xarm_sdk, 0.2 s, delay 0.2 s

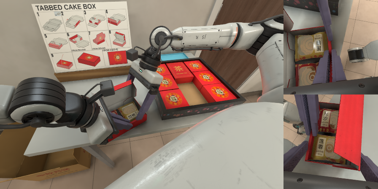R 373 -138 56, -8 48 -87, 100 1 -9, 116. L 314 -89 46, 0 -50 -86, -100 -1 1, 6. Base. Head -32 48. Camera 137 -41 405, 57 -35 -74, -53 -85 0
right.set_servo_cartesian([373.3, -138.3, 55.9, -174.3, -28.9, 88.1])
right.set_gripper_position(772)
left.set_servo_cartesian([314.0, -88.9, 46.0, 179.6, -30.2, -89.2])
left.set_gripper_position(43)
base.move(0.0, 0.0, 0.0)
head.move(-31.7, 48.1)

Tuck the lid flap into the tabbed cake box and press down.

right.set_servo_cartesian([372.7, -138.3, 56.3, -175.3, -28.9, 88.6])
right.set_gripper_position(850)
left.set_servo_cartesian([315.8, -88.7, 46.0, 180.0, -30.0, -88.8])
left.set_gripper_position(3)
base.move(0.0, -0.2, 0.0)
head.move(-31.6, 48.0)
